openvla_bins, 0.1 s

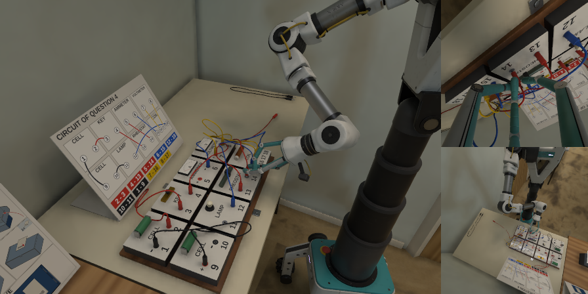R 91 60 971, -71 31 63, -69 -45 -57, 18, tips 0 -2 198, 21 12 199, 18 -10 178. Base. Camera 711, 0 -80 -60

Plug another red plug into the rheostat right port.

128 128 127 129 129 127 27 128 128 128 128 128 128 128 128 128 128 128 128
